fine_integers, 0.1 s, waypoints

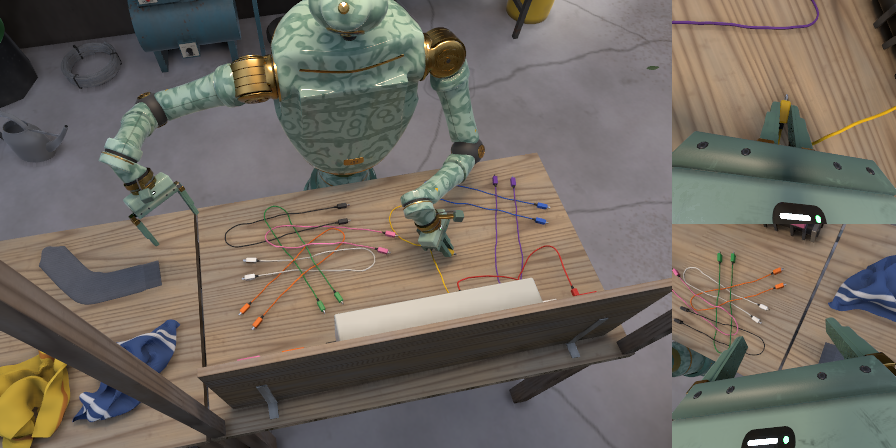R 341 -490 263, 42 30 -86, 58 -82 0, 110. L 435 218 41, 32 46 -83, 83 -56 1, 13. Base. Camera 1003 -201 1320, -49 8 -87, 19 98 -1
34087,-49034,26330,-27446,-8738,-7590,11000,43538,21845,4117,-24428,-13103,-7589,1271,0,0,0

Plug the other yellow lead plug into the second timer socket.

34116,-49053,26381,-27446,-8739,-7596,11000,43828,21082,9904,-25146,-11317,-8179,0,-37,1,5
